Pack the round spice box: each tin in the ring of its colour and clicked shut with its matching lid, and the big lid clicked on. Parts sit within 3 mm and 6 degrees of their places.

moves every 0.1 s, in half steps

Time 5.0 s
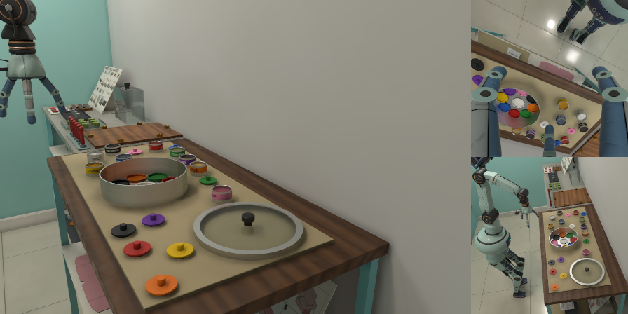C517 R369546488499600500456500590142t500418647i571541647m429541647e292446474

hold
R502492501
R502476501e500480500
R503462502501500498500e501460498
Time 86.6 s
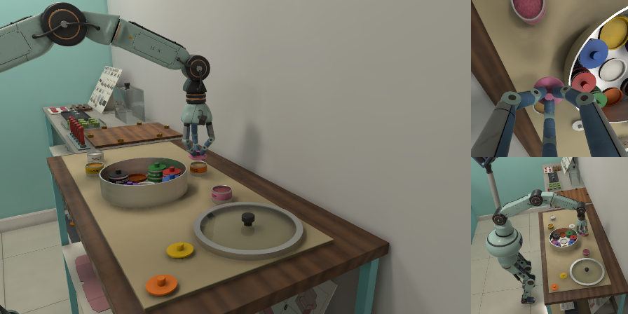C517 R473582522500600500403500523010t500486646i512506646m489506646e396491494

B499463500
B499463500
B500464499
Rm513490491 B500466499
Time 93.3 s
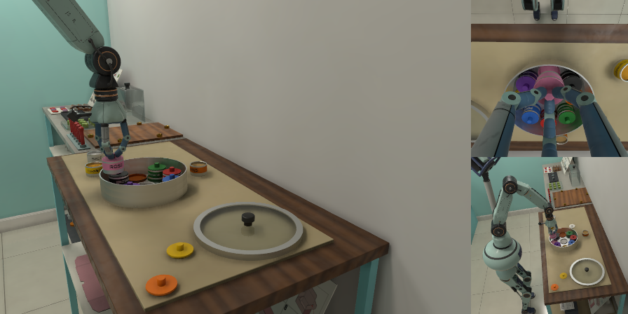C517 R415576496500600500496500600010t500486646i511507646m489506646e369448461

hold
R500514500
R502532501
R502548501
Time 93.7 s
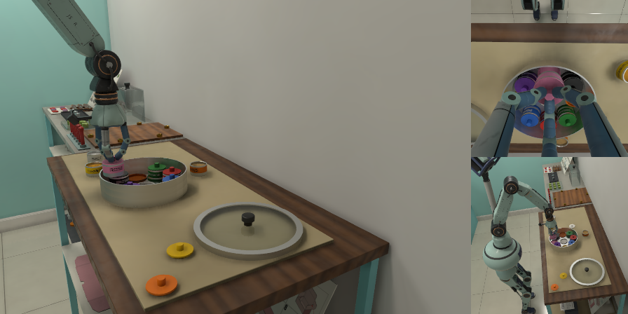C517 R415579496500600500496500600010t500486646i511507646m489506646e371449462

R501554498
R501552498
R500542500
R498532499
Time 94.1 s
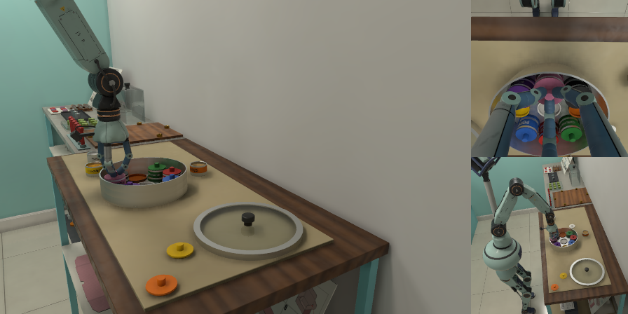C517 R415590496500600500496500600010t500486646i511507646m489506646e378454467

R498524499
R500518500
R502512501
R500510500
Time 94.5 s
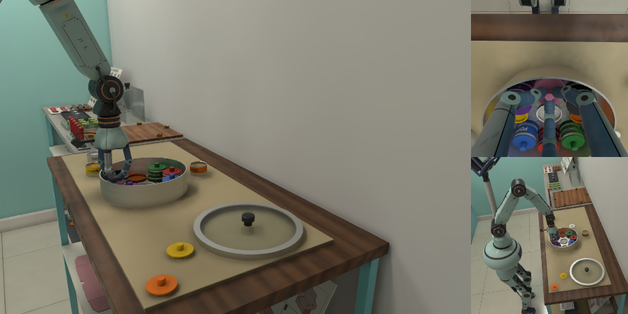C517 R415593496500600500496500600010t500486646i511506646m489506646e380456468

hold
hold
R500506500t500506498i491494496m508495496
R500500500t500501500i499500500m501500500
Rt500498500i502501500m498501500
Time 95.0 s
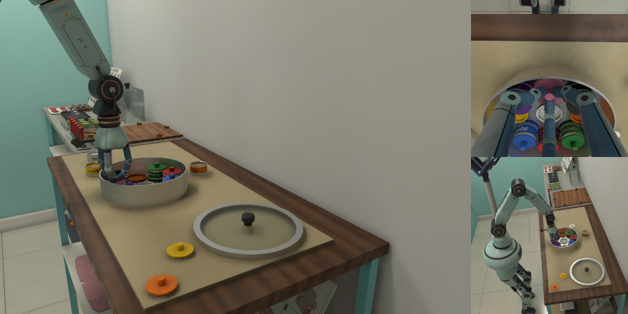C517 R415593496500600500496500600012t500485647i512507647m488507647e380456468

R500500500t500496500i503502500m497502500
Rt500496499i503502499m497502499
R500498500i503501500
Rt500499500i503501500m497501500
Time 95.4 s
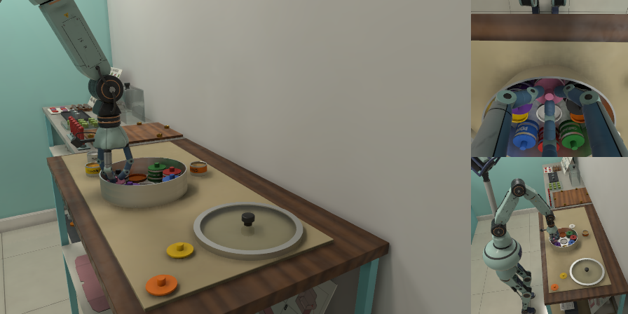C517 R415593496500600500496500600019t500481646i515509646m485509646e379456468

Rt500499501m497501501
R500498500t500495501i505503501m494503501
R500482500i504503500
R502462497i503502500
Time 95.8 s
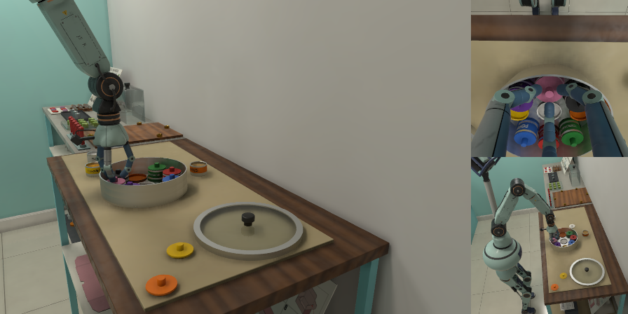C517 R415590496500600500496500600030t500477647i520511646m480511647e378455467

R508448481
R517444463
R532468437
R543494416
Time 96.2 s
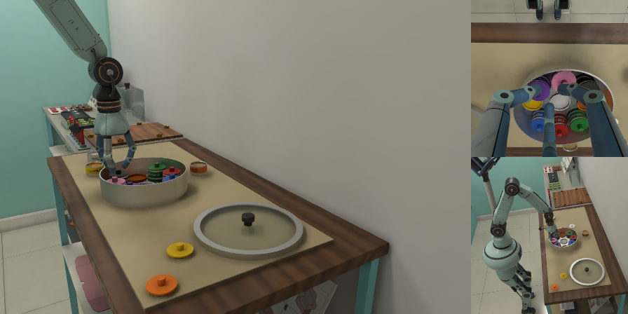C517 R420582486500600501496499600031t500476647i520512646m479512647e374450460

R550510406
R550510406498500499500
R548510405
R548510405
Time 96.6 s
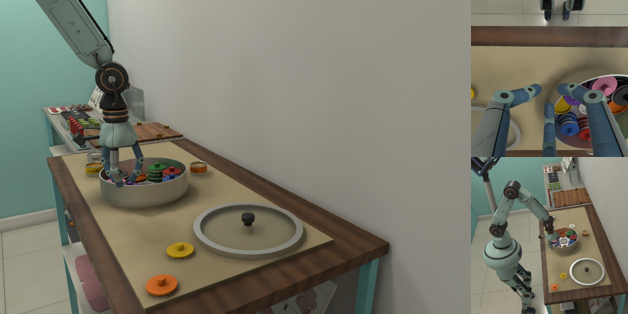C517 R430584466500600501496499600031t500476647i520512646m479512647e380451452

R548512405
R548512405
R548510405
R547510407
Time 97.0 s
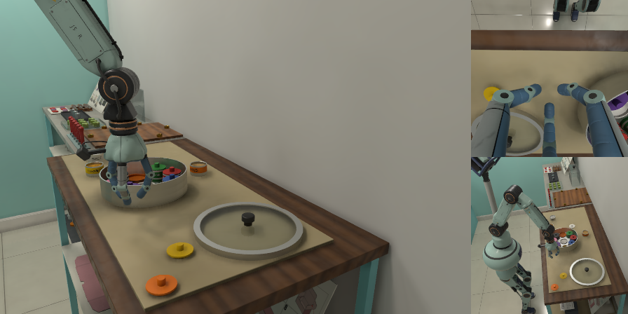C517 R441586445500600501496499600031t500476647i520512646m479512647e387454443

R548510405
R548512405
R548510405
R548510405
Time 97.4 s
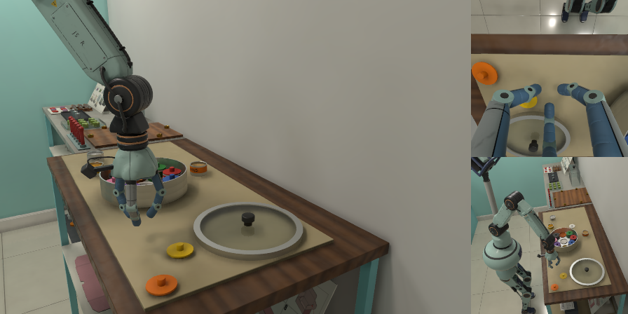C517 R451588425499600501496499600031t500476647i520512646m479512647e394458433

R547510407
R548510405
R548510405
R545512410
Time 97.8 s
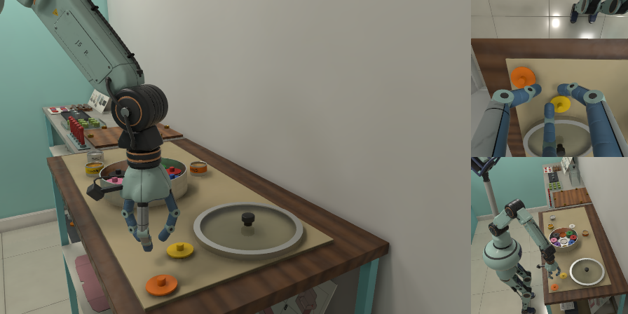C517 R461590404499600501496499600031t500476647i520512646m479512647e401466423

R539520423
R531526439497500498500
R517528463
R509524482
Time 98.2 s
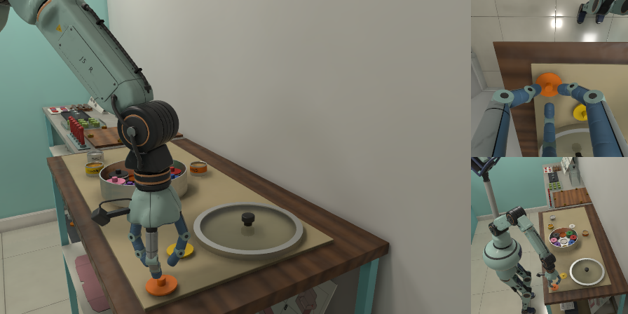C517 R467596393500600500496500600031t500476647i520512646m479512647e406473415

R504514493
hold
hold
R499500502
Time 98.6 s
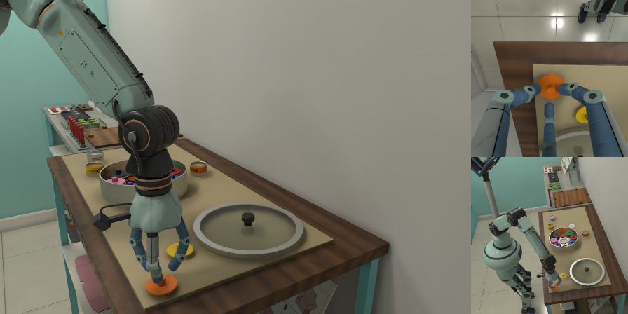C517 R467597393500600500496500600031t500476647i520512646m479512647e407475415

hold
hold
hold
R501516503t500505500i496498500m505497500
R501530506
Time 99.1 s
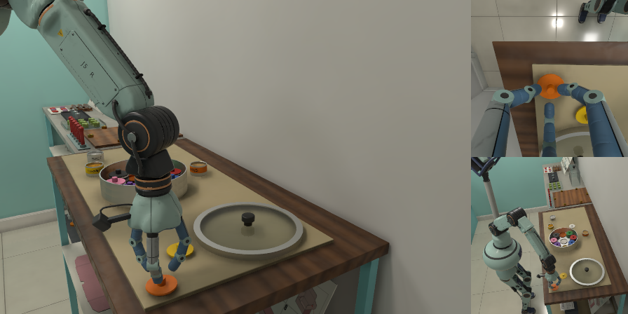C517 R467598393500600500496500600030t500477647i520511646m480511647e408475415

R501528506t500505500i496498500m505497500
R501520503t500505500i496498500m505497500
Rt500505500i496498500m505497500
Rt500505500i496497500m505497500
